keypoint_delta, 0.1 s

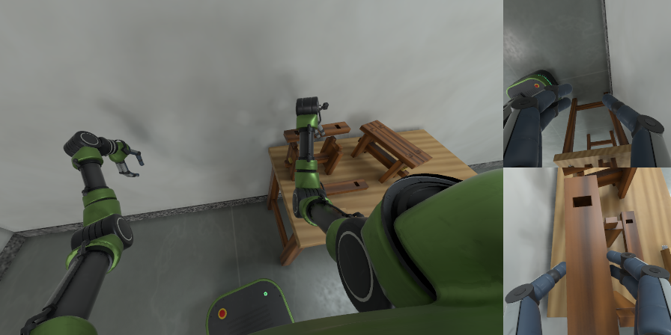R 317 551 676, 57 81 13, 21 0 -98, 53, tips 0 -34 145, 12 35 146, -12 35 146. L -520 641 507, 16 99 2, 14 -4 99, 44, tips 0 31 146, 12 -29 147, -12 -31 147. Base. Camera 1577, 0 78 63, 100 -1 0

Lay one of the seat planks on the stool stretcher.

R504499499502501486496501514t500527492i500478495m500477495 L504497499499500505498501496t500500500i500500500m500500500 B500500500
